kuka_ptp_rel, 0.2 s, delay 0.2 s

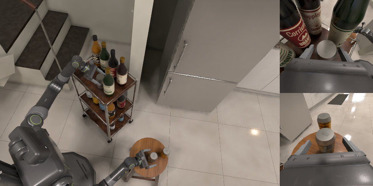R joints 14 7 92 -19 -47 29, 652 -311 563, 85 -27 -46, -30 -95 0, 110. L joints 50 52 93 85 -93 -19, 614 306 915, 49 -59 -64, -77 -63 0, 85. Torso joints 434. Camera 257 -437 2060, 38 36 -85, 79 -61 10

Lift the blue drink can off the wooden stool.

R: PTP_REL {A1 0.59, A2 -0.03, A3 -3.64, A4 -1.39, A5 2.81, A6 1.82}
R: GRIP(81.5)
